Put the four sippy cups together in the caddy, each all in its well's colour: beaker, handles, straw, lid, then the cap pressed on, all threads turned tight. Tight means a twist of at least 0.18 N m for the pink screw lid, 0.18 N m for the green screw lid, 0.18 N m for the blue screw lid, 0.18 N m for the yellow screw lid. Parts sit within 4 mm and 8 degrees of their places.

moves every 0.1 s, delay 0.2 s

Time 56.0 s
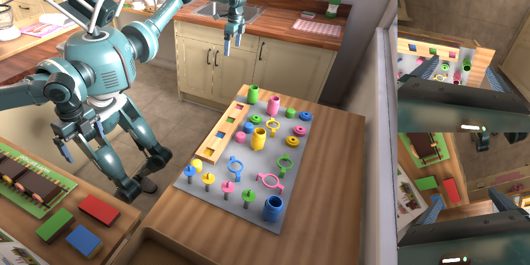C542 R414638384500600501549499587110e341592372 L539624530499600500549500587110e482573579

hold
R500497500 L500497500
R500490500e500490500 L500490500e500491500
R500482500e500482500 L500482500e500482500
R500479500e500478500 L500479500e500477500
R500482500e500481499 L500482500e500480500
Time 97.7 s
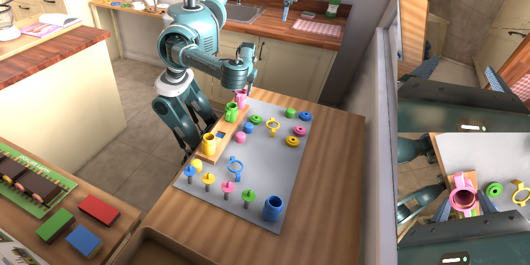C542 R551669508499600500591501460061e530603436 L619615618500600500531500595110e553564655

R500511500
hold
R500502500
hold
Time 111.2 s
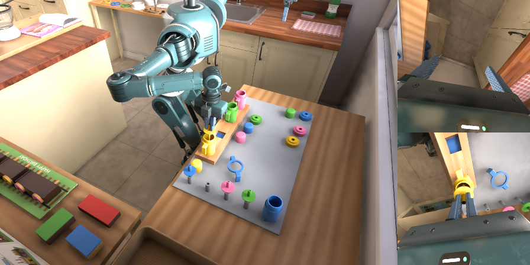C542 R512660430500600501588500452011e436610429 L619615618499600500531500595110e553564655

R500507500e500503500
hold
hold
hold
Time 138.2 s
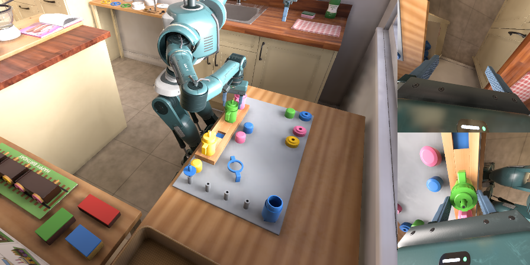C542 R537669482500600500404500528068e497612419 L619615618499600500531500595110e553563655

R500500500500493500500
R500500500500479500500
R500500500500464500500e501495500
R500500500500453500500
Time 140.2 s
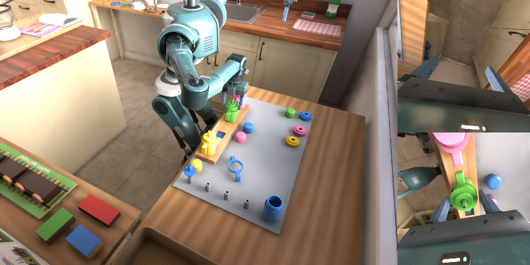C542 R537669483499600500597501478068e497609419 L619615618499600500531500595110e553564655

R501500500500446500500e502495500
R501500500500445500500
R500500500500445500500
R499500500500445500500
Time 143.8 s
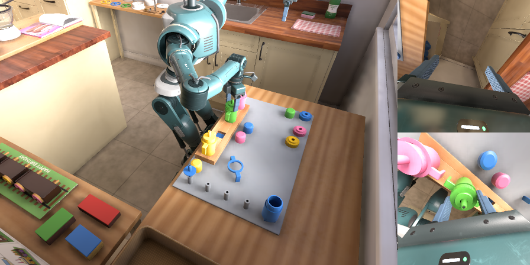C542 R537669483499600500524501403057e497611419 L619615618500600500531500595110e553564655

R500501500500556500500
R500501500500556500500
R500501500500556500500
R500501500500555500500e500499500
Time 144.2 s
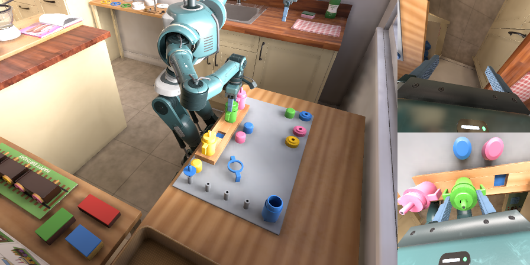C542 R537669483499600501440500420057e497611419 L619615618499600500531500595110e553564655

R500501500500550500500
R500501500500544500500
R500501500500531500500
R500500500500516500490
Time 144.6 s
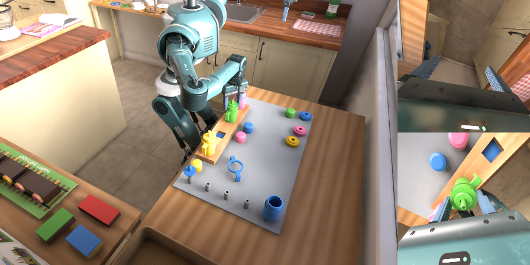C542 R537669482500600501405500470058e497611419 L619615618499600500531500595110e553564655

hold
R500500500500502500504
hold
hold
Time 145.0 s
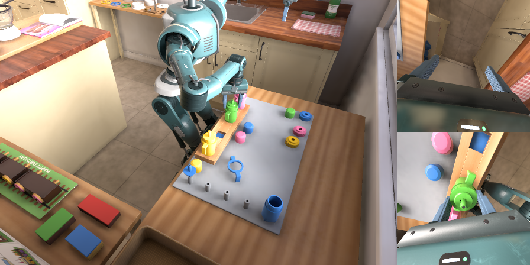C542 R537669483500600501401500489057e497612419 L619615618500600500531500595110e553564655

hold
hold
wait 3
R500500500500501501515
hold
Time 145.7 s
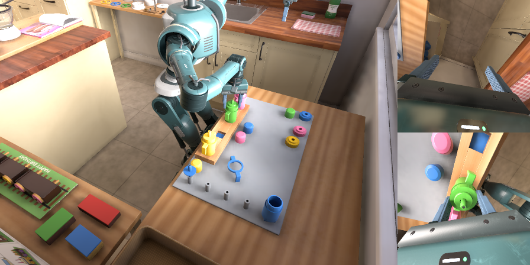C542 R537669483500600501401500489057e497612419 L619615618500600500531500595110e553564655

R500500500500501500500
hold
hold
hold
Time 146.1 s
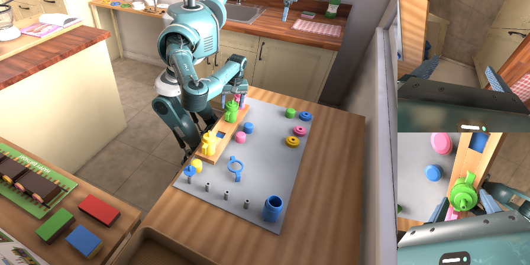C542 R537669483499600501400499491072e497612419 L619615618500600500531500595110e553564655

R500491500
R502481500500499500500
R509471498500493500500
R518467496500485500500
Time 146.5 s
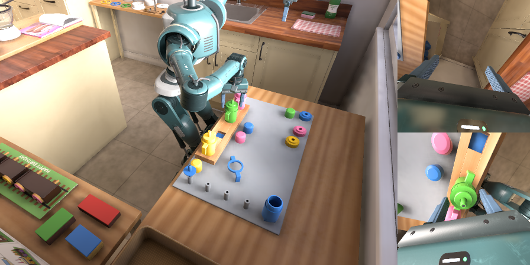C542 R538665483499600501400499490072e497610419 L619615618499600500531500595110e553564655

R531476494500470500500
R542490492500457500500
R547503491500448500500e526499509
R545510491500445500500
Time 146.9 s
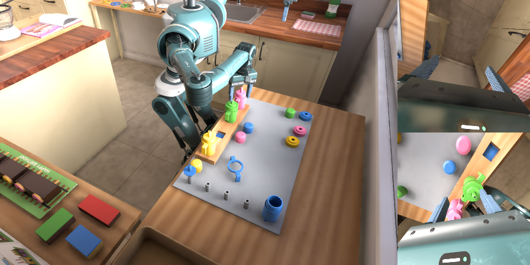C542 R549656480499600500412500453072e504607421 L619615618500600500531500595110e553564655

R543513491500444499500
R543516492500444499500
R543518491500444499500
R542518492500444500500
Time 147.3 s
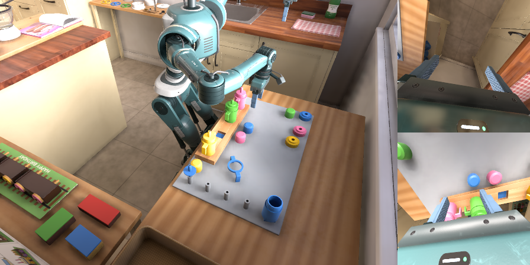C542 R568661477499600501472500404072e513609425 L619615618500600500531500595110e553564655

R542518492500444499500
R543519492500443499500e525503517
R543519491500443499500
R542518491500444499500
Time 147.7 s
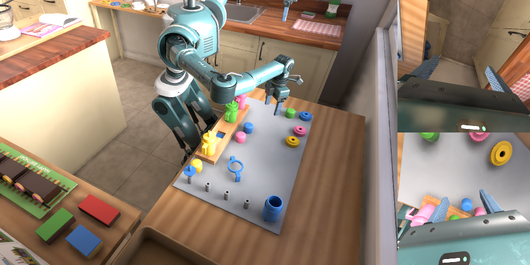C542 R586668474499600501549501413072e523612431 L619615618500600500531500595110e553564655

R542519491500444499500
R543520491500445499500
R545522491500450499500
R543523491499459499500
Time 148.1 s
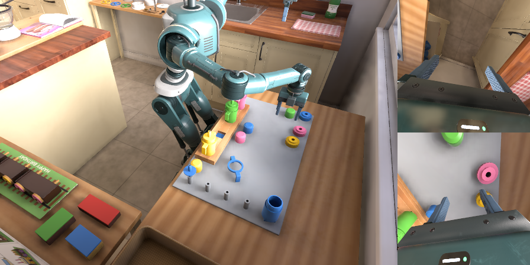C542 R604675470499600501597501474072e534614441 L619615618500600500531500595110e553564655

R533521494499474499500
R520517496499488499500
R509510497
R503505498
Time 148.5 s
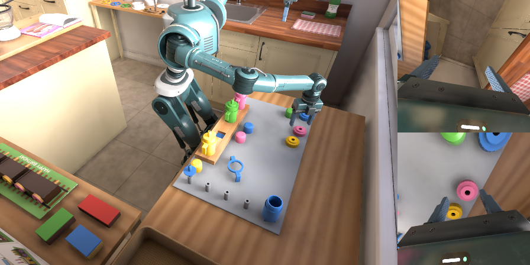C542 R618684468500600500599500515072e544618454 L619615618500600500531500595110e553564655

hold
R500500500500500500500
R500500500
hold
R500501501
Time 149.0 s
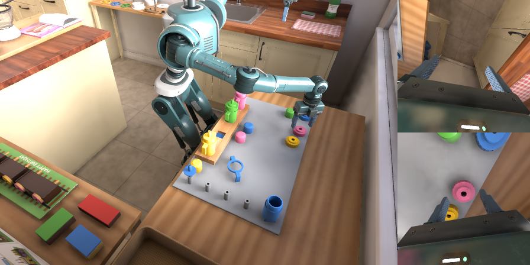C542 R618684467500600500599500515072e544618455 L619615618500600500531500595110e553564655

R500509501
R501517500
R501521500
R500519500500500500479
R499512500
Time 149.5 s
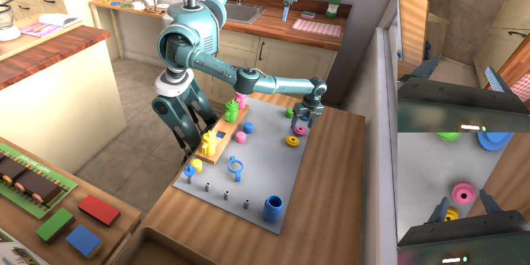C542 R618689468500600500599500515072e545621457 L619615618499600500531500595110e553564655

R500505500
hold
hold
hold
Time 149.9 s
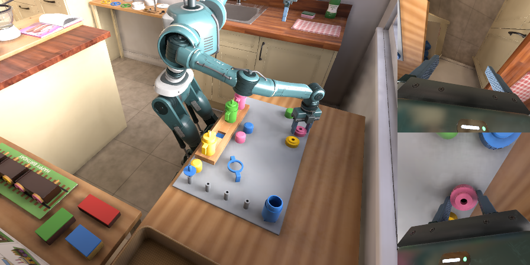C542 R618693468500600500599500515057e545623458 L619615618500600500531500595110e553564655

R500501500500500500493
R500501500500500500504
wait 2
R499493502500499500500
R496483506500497500500
R486473516500488500500
R474469527500476500500
R465470534500462500500
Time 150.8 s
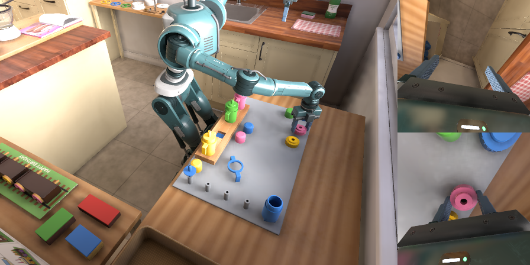C542 R617689469500600500598500518057e543619454 L619615618499600500531500595110e553564655

R461472536500451501500
R459474535500446501500
R457474534501444501500
R455474532501444501500
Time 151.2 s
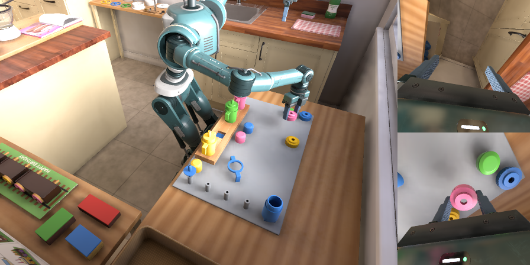C542 R602677483501600500573500569057e537614444 L619615618499600500531501595110e553564655

R454474530500445501500
R454474528500445501500
R452474526500444501500
R451474523500445501500
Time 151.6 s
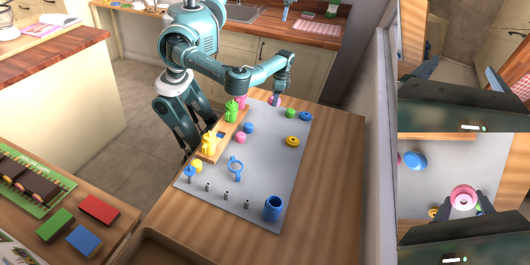C542 R584666495501600500503500600057e533609439 L619615618499600500531501595110e553564655

R450475522500446501500e494485494
R450480519500455501500
R454488516500466501500
R467499510500480501500
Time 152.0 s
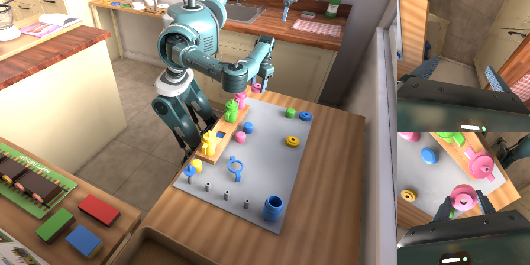C542 R560655505500600500428500569057e530603436 L619615618499600500531500595110e553564655

R482507505500491500500
R493508503
hold
hold
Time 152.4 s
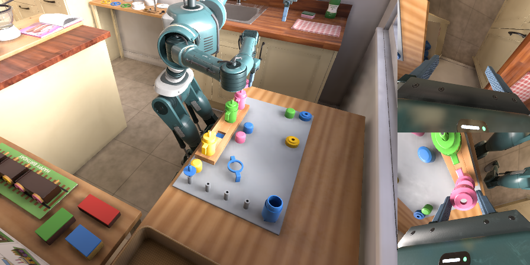C542 R551656508500600500416500554057e529604436 L619615618499600500531500595110e553564655

R500500500
hold
R500505500500500501500
R500510500
R500517500
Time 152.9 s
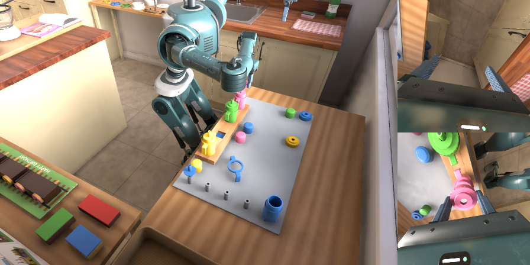C542 R551657508499600500416499554057e530605436 L619615618500600500531500595110e553564655

R500520500
R500520500
R500517500
R500513500
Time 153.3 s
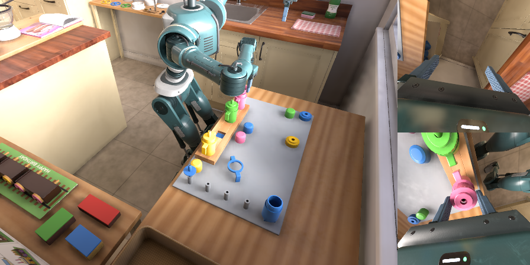C542 R551664508499600500416499554057e530609436 L619615618500600500531500595110e553564655

R500510499
R500506500
hold
hold
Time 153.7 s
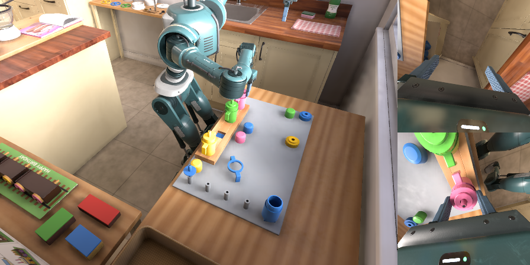C542 R551668508499600500416499554057e529611436 L619615618500600500531500595110e553564655

R500503500500515500500
R500503500500530500500
R500503500500544500500
R500503500500552500500e500501500
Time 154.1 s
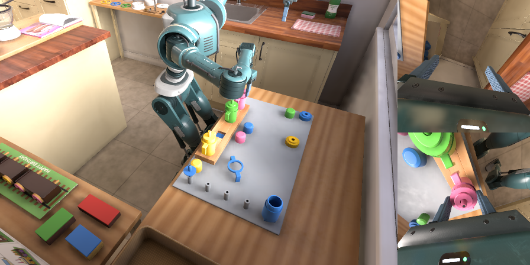C542 R551668508499600500434500575057e529611436 L619615618500600500531500595110e553564655

R500503500500556500500
R500503499500557500500
R500503499500556500500
R500503500500557500500
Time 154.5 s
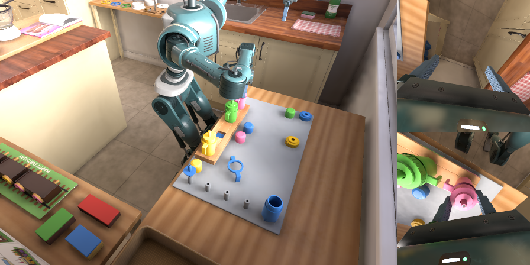C542 R551668508500600500496500600057e529612436 L619615618500600500531500595110e553564655

R500503500500557500500
R500503500500557500500
R500503499500557500500
R500502499500558500500e499503500
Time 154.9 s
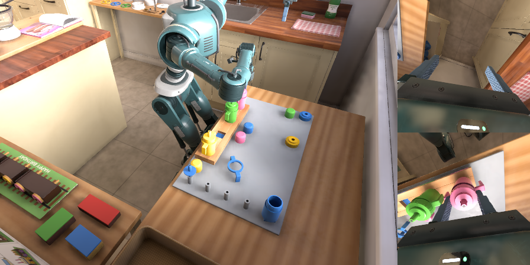C542 R551668508500600500576500565057e529614436 L619615618500600500531500595110e553564655

R500502499500557500500
R500502500500557500500
R500502500500557500500
R500502500500556501500
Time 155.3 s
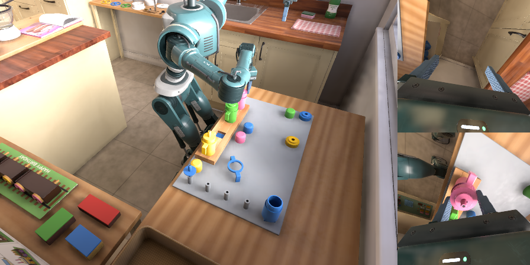C542 R551668508500600501599500490057e529616436 L619615618500600500531500595110e553564655

R500502499500556501500e499504500
R500502499500557500500
R500502500499558500500
R500502500499557500500
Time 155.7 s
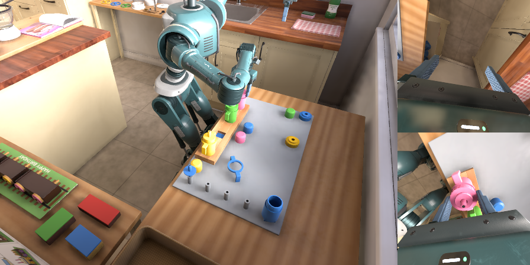C542 R551668508500600501562501422057e528618436 L619615618499600500531501595110e553564655

R500502499500557500500
R500502499500557500500e499502500
R500502499500557500500
R500502500499557501500
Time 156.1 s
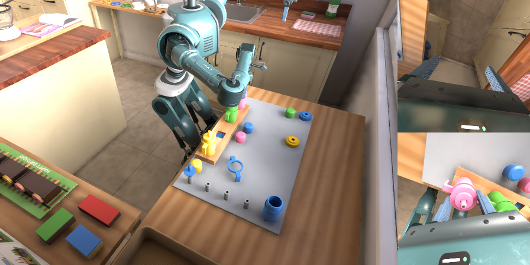C542 R551668508500600501497501400057e528620436 L619615618500600500531500595110e553564655

R500501500499557501500
R499501500499557500500
R499501499500557500500
R499501499500555500500
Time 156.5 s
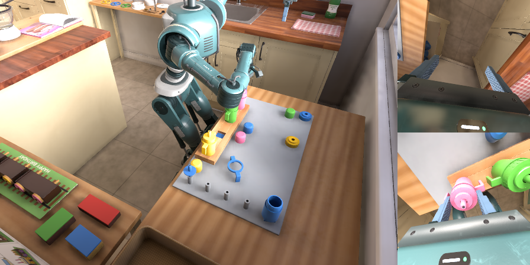C542 R551668509500600500420500441057e528622437 L619615618499600500531500595110e553564655

R500501499500548501500
R500501500499537501500
R500501500499521501500
R499501500500508500500
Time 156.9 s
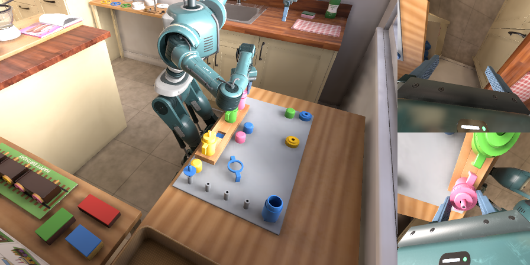C542 R551668508499600501400500494057e528624437 L619615618500600500531500595110e553564655

hold
hold
R500501500500500501511
hold
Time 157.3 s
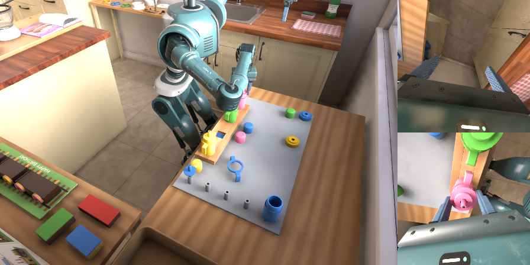C542 R551668508500600501400500501057e528625437 L619615618500600500531500595110e553564655

R500500500
hold
R500499500500497500500
R500500500500486500500
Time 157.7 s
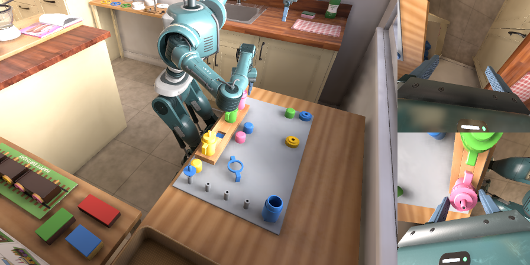C542 R551669508499600501400499502068e528625437 L619615618499600500531500595110e553564655

R500500500500472500500
R500500500500458500500e501492498
R500500500500450500500
R500500500500446500500
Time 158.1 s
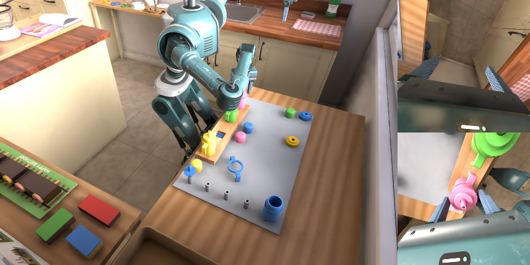C542 R551668508499600501406499466068e528623437 L619615618500600500531500595110e553564655

R500500500501445500500
R500500500501445500500
R500500500500446500500
R500500500500445500500
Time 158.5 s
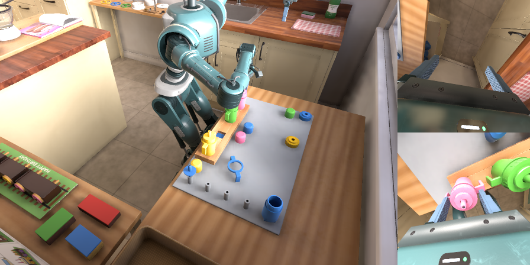C542 R551669508499600501457500410068e528621436 L619615618500600500531500595110e553564655

R500500500500445500500
R500500500501446500500
R500500500501445500500
R500500500500445500500e501493499
